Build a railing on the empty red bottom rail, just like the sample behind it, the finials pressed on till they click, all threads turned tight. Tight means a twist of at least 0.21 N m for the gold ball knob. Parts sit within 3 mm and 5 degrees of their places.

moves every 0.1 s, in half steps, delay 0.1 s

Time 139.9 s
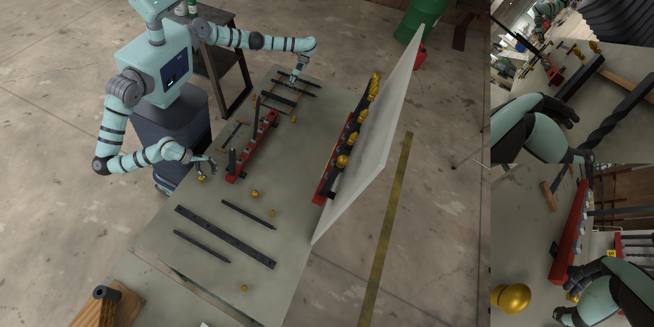C557 R467734385535580452586494551024t513521605i520557606m505558605e363719388 L576739543499600500548501588040t513487604i520435606m506434605e518692565

R427480457527520513500e449444489
R425476461527522513500e446442493
R425474466527522513500e449442498
R426470467528522514500e453442501
R426462476528520514500e456440503
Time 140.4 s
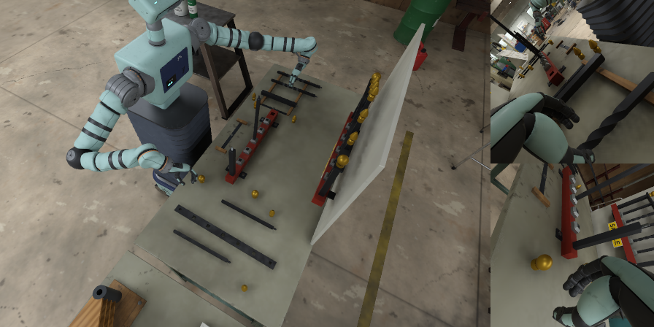C557 R444729374514595472595495530024t513521605i520557606m505558605e345701387 L576739543499600500548500588040t513487604i520435606m506434605e518692565

R429456486527518513500e461444507
R434456492526516511500
R441458496525514509500
R456468499520510507500
R472478499513506507500
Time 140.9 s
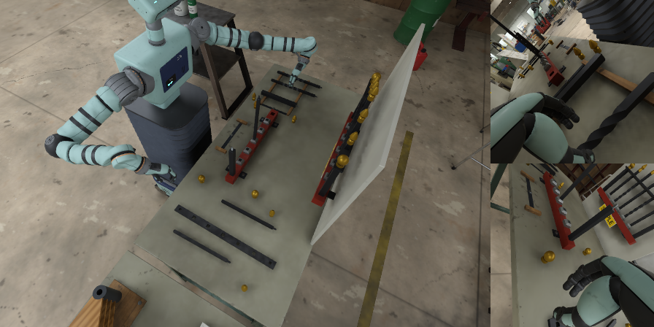C557 R428719371503600494599498515024t513521605i520557606m505558605e336691389 L575739543499600500548500588040t513487604i520435606m506434605e518692565

R487488500
R496496500
hold
hold
L496508502501500497500t500497500i500504500m500503500
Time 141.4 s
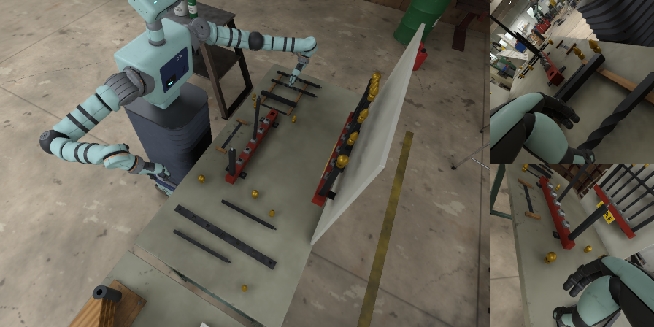C557 R424716371500600499599501512024t513521605i520557606m505558605e334688390 L576739543499600500548500588040t513487604i520435606m506434605e518692565

L496520502t500494500i500506500m500505500
L496526502m500505500
L498528501t500497500m500501500
L498522501t500491499i499505499m500504499
L498510501t500499500i500501500m500501500
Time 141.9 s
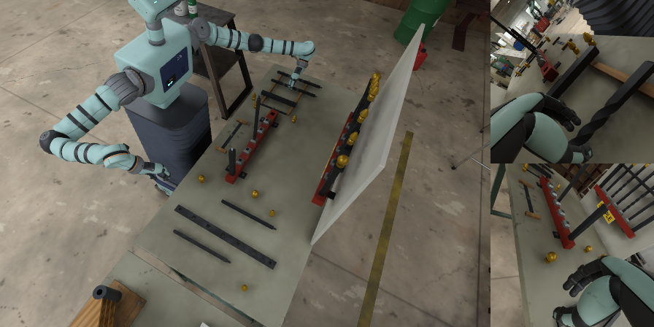C557 R424716371499600499599501512024t513521605i520557606m505558605e334688390 L575746543500600500548500588029t513481604i520441606m506439605e518694564

Li500499500
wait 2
Lt500501500
L497498499t500498500i500503500m500503500
Lt500496500i500505500m500505500
Li500505500m500505500
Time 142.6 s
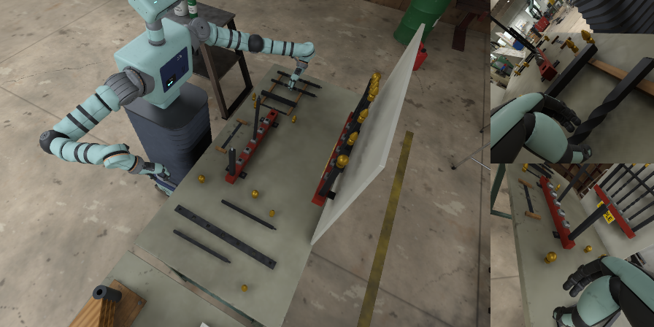C557 R424717371499600499599501512024t513521605i520557606m505558605e334688390 L575747543501600500548499588026t513480604i520441605m506441605e518694563

Lt500496500i500506500m500505500
Lt500497500i500506500m500505500
Lt500497500i500506500m500505500
Lt500497500i500503500m500505500
Lt500499500i500503499m500501499
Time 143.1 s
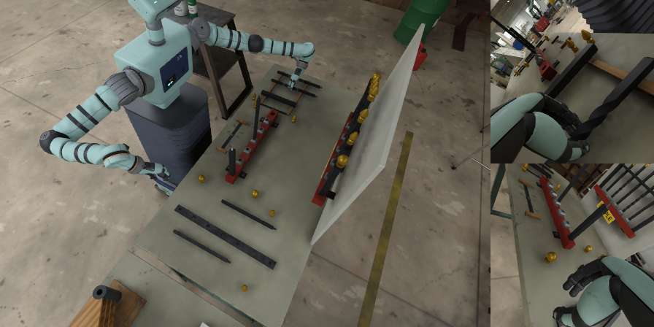C557 R424717371499600499599501512024t513521605i520557606m505558605e334688390 L575747543501600500548499588014t513475604i520449606m506448605e518694563

Lt500492498i499505498m499503498
Lt501486495i498508497m499506497
Lt501484495i498508497m499507497
Li499509497m500508497
hold
Lm500507497
Lt502485495
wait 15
L496486500
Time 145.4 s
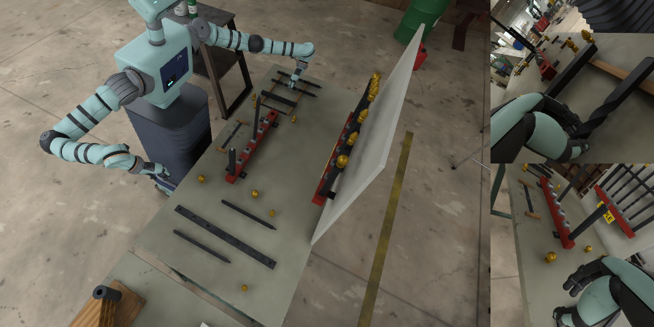C557 R424716371499600499599501512024t513521605i520557606m505558605e334688390 L575747543500600500548500588010t513474604i521451605m506450605e518694563

L496476500
L493460490497500495500
L486446478494500489500
L477438462491500482500
L467432443487500475500
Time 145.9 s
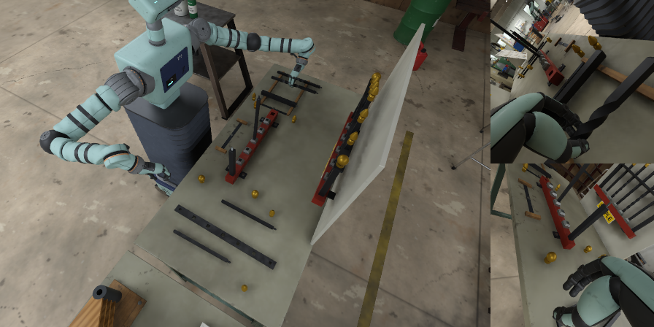C557 R424716371499600499599501512024t513521605i520557606m505558605e334688390 L574738539506600498548499588010t513474604i521451605m506450605e515696570

L459432431485502472500
L456436426483502468500
L456438422480502467500e472540511
L455442420480502467500
L452448419482502467500
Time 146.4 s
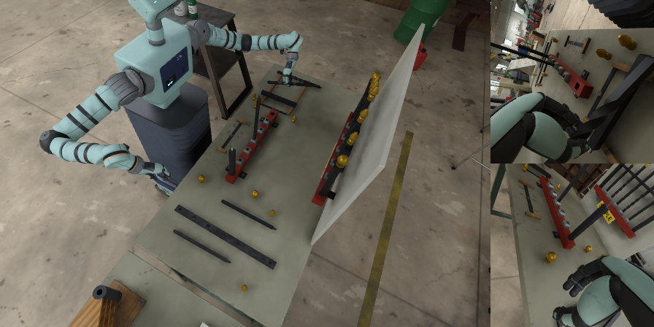C557 R424716371499600499599501512024t513521605i520557606m505558605e334688390 L564721519535592484548497588010t513474604i521451605m506450605e506704580

L449452418481504465500
L447454419481504465500
L446456420482502467500e485548463
L446458420482502467500
L447460419482502467500
